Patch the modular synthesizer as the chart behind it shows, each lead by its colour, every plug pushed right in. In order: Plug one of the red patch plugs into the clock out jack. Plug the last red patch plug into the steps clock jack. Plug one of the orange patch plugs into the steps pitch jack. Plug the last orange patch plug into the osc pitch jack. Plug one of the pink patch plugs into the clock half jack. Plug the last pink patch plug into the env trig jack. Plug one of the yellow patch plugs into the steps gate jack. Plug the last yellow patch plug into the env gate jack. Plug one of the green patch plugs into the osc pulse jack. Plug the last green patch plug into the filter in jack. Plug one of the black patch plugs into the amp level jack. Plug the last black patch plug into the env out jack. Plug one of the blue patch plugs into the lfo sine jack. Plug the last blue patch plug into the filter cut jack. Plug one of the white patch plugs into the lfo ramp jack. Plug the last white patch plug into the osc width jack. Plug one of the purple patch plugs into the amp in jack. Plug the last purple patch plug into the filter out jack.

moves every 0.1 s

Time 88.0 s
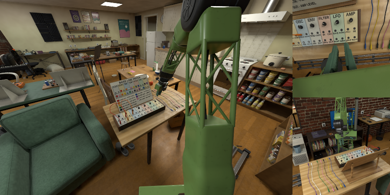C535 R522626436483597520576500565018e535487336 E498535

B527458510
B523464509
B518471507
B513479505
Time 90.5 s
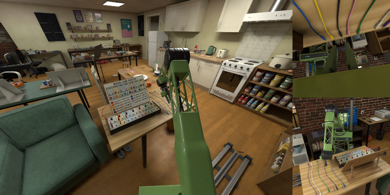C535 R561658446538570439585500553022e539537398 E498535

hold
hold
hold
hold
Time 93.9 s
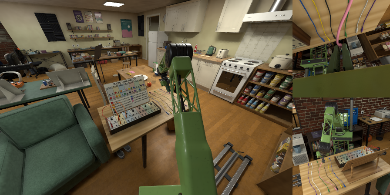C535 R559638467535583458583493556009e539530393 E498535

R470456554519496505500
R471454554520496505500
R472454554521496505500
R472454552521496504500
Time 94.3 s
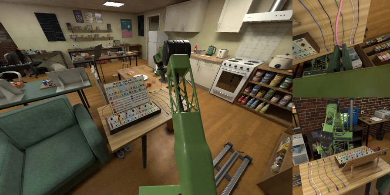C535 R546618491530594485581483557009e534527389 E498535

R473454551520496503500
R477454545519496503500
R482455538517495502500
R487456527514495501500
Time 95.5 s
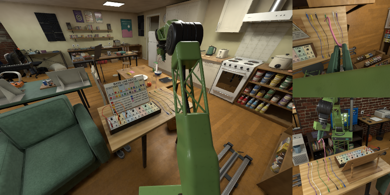C535 R543566502523594525572466560009e535510372 E498535

R526481462493499499500
R524485463492499499500
R522488465492499499500
R519491470493499499500
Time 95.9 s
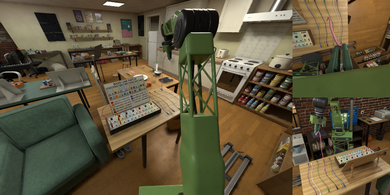C535 R554560486524596515571472565009e540501362 E498535

R516491474494499500500
R512494480495500500500
R511497484497500500500
R507498489498500499500
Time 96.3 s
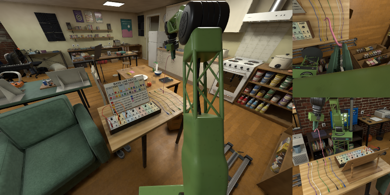C535 R558558479524596510570475567009e543497356 E498535

R504498493
R501501498499500500500
hold
hold
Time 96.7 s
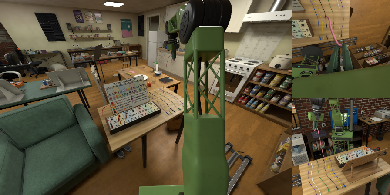C535 R560557477525597509570476567009e543497355 E498535

hold
hold
hold
B499503499
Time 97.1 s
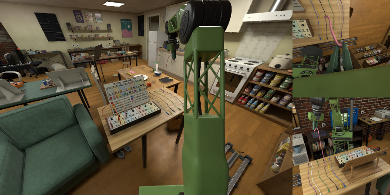C535 R559557477525597509570476567009e543497355 E498535

B495509497
B490516495
R500499499 B485524493
B480532490
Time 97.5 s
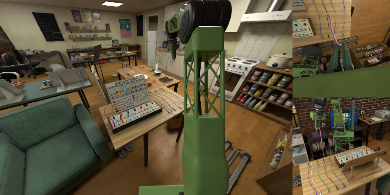C535 R560558477524597509570476567009e544497356 E498535

B476539488
B473544486
B469549485
B465552483
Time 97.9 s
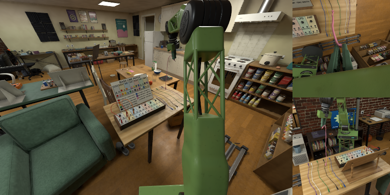C535 R560558477524597509570476567009e545497357 E498535

B463554482
B462556482
B460556482
B459554482
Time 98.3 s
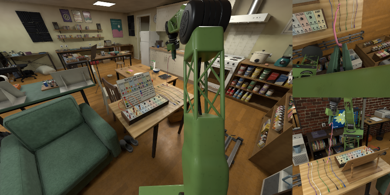C535 R560557477525597509570476567009e545497358 E498535

B460552482
B462549483
B464545485
B467540486
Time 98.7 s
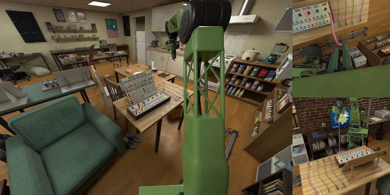C535 R560557477525596509570476567009e545497357 E498535

B471534488
B476527490
B482521493
B488514495
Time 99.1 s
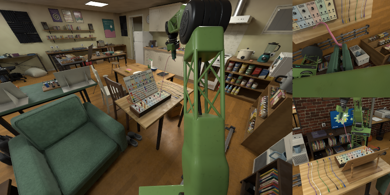C535 R560557477525596509570476567009e544497356 E498535

B494507497
hold
hold
hold
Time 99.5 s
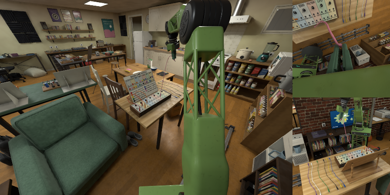C535 R560558477525597509570476567009e543497355 E498535

hold
hold
hold
hold
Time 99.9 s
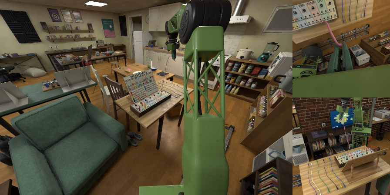C535 R560557477525597509570476567009e543497355 E498535

hold
hold
hold
hold
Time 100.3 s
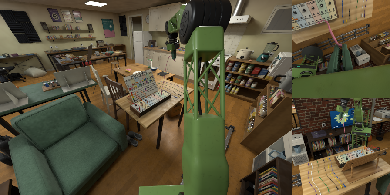C535 R560557477525597509570476567009e543497355 E498535

hold
hold
hold
hold
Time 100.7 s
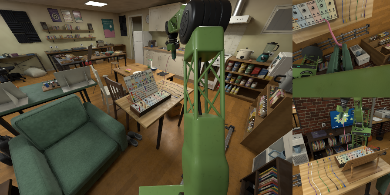C535 R560557477525597509570476567009e543497355 E498535

hold
hold
hold
hold
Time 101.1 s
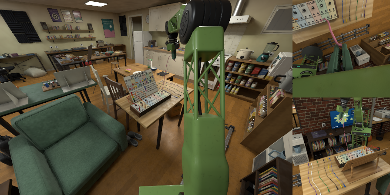C535 R560557477525597509570476567009e543497355 E498535

hold
hold
hold
hold
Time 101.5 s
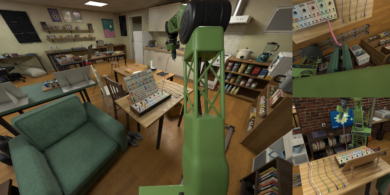C535 R560557477525597509570476567009e543497355 E498535

hold
hold
hold
hold
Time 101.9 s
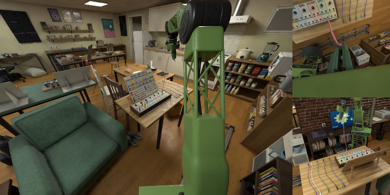C535 R560557477525597509570476567009e543497355 E498535

hold
hold
hold
hold
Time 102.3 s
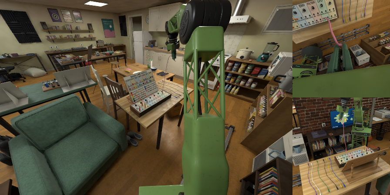C535 R560557477525597509570476567009e543497355 E498535

hold
hold
hold
hold
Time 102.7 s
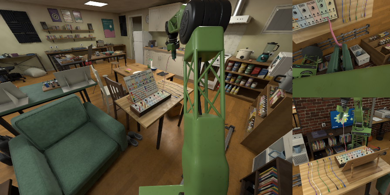C535 R560557477525597509570476567009e543497355 E498535

hold
hold
hold
hold
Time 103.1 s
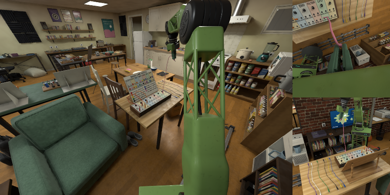C535 R560557477525597509570476567009e543497355 E498535

hold
hold
hold
hold
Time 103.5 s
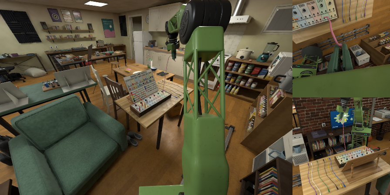C535 R560557477525597509570476567009e543497355 E498535

R499507499
R496517496
R489529491501500502500
R481538485502500504500
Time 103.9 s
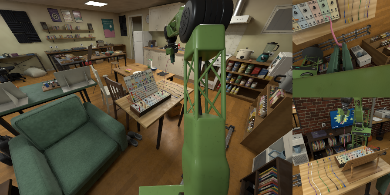C535 R557565475524597510570476567009e542496353 E498535

R472543479503499506500
R465544475505499508500
R459542470506499511500
R455539468506499513500
